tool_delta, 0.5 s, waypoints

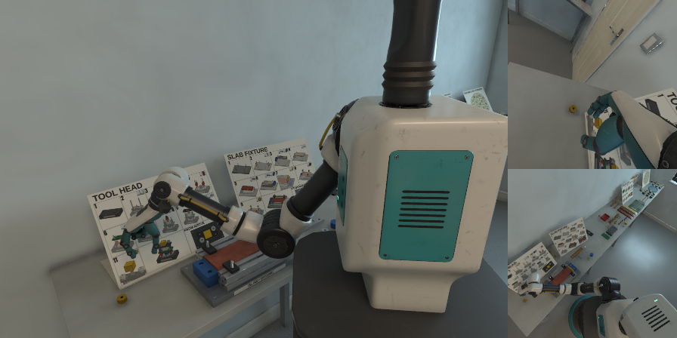R -332 521 778, 0 100 -1, -98 0 -18, 40, tips 15 19 124, 24 74 126, 7 75 126, -10 40 66, -21 39 59. Base. Camera 664, -1 35 94, 100 4 0

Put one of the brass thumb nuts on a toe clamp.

R524578594501500476501t500500500i500500500m500500500r500500500l500500500
